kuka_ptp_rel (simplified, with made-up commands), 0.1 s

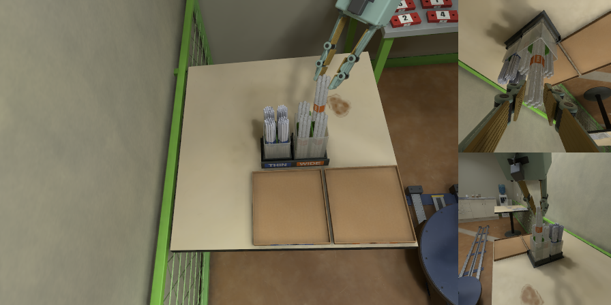R joints 42 33 112 -125 -48 50, 693 -315 340, 43 43 -79, -71 70 0, 36. Torso joints 167. Camera 856 324 1070, 13 -49 -86, -99 -2 -13

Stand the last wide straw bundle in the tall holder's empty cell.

PTP_REL {A1 0.00, A2 1.51, A3 0.64, A4 1.78, A5 1.15, A6 -2.56}
GRIP(33.3)
